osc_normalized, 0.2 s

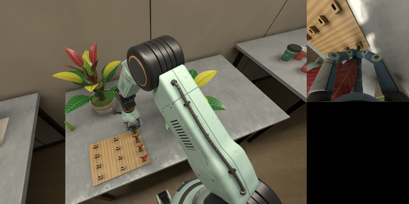R 433 163 76, -19 1 -98, 51 -85 -11, 4, tips 0 -14 146, 3 2 144, -10 8 146. Base. Head -20 53. Camera 42 185 811, 57 -21 -80, -34 -94 0

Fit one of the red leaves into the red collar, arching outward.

[-0.055, -0.101, 0.242, -0.014, -0.041, -0.063, 1.00, 0.000, 0.000, 0.000, 0.000, 0.000, 0.000, 0.000, 0.000, 0.000, 0.000, 0.000, 0.000, 0.000, 0.000]
